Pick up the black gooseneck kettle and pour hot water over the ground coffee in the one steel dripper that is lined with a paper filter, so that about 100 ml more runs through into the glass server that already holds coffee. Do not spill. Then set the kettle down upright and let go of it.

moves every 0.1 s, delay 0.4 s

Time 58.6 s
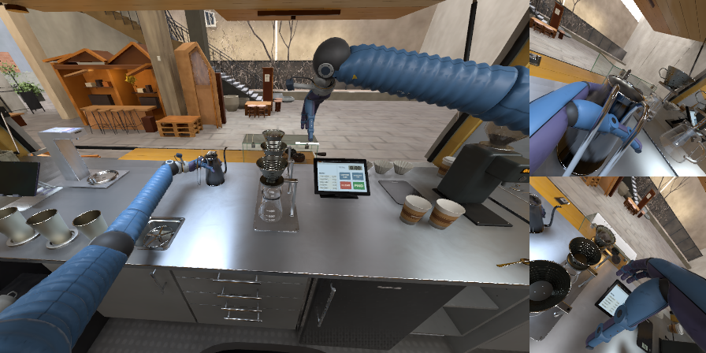C533 R536550404500600500505500600116t515473639i523611642m506611642r489611637e643520323 L428623468596522482481503402082t516503642i523408641m506406642r490396636e380620332

hold
hold
hold
hold
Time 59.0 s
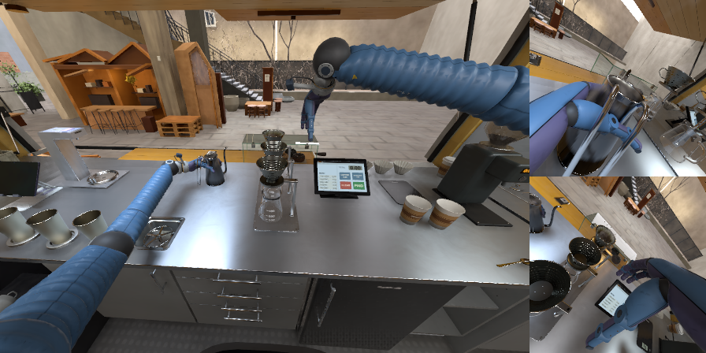C533 R536550404500600500505500600116t515473639i523611642m506611642r489611637e643520323 L428623468596522482481503402082t516503642i523408641m507407642r490396636e380620332

hold
hold
hold
hold
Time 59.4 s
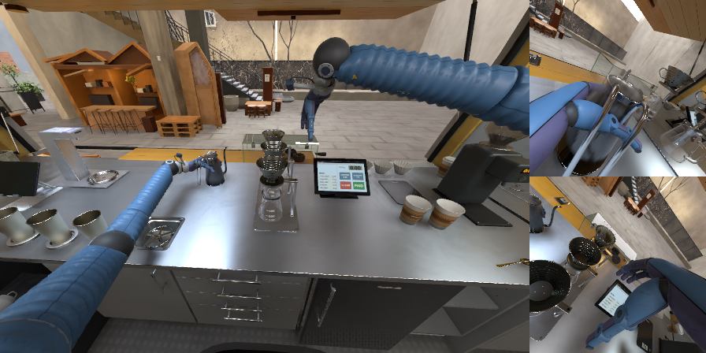C533 R536550404500600500505500600116t515473639i523611642m506611642r489611637e643520323 L428623468596522482481503402081t516503642i523408641m507407642r490396636e380619332

hold
hold
hold
hold
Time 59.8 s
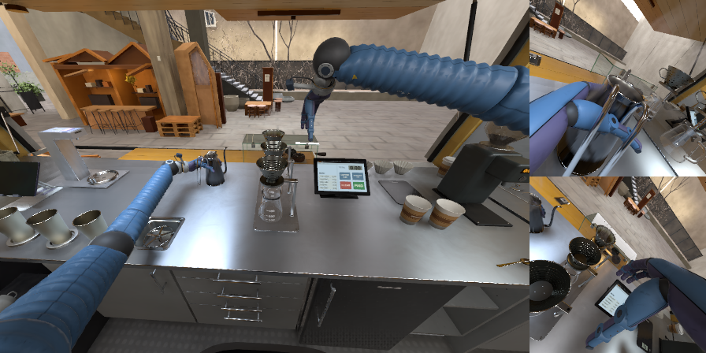C533 R536550404500600500505500600116t515473639i523611642m506611642r489611637e643520323 L428623468596522482481503402081t516503642i523408641m507407642r490396636e380619332

hold
hold
hold
hold
